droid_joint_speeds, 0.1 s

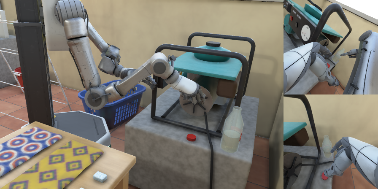R joints 10 12 29 117 12 -82 45, 562 -516 229, 47 33 -82, 58 -82 0, 44, tips 12 9 134, 17 92 136, 7 47 80, -11 44 72. L joints 42 -4 -76 104 157 73 -41, 387 -348 246, 20 -91 -37, -98 -22 0, 93, tips 10 3 134, 25 -106 136, 6 -106 135, -11 -106 131. Torso joints 474. Camera 34 -1352 631, 30 88 -38, 95 -31 4

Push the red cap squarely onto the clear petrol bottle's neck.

[-0.02, -0.02, 0.00, -0.02, 0.00, 0.05, -0.01, 0.58, 0.000, 0.000, 0.000, 0.000, 0.000, 0.000, 0.000, 0.000, 0.000, 0.000, 0.000, 0.000, 0.00, 0.00, -0.01, -0.04, -0.01, -0.03, 0.02, 0.10, 0.000, 0.000, 0.000, 0.000, 0.000, 0.000, 0.000, 0.000, 0.000, 0.000, 0.000, 0.000, -0.086]
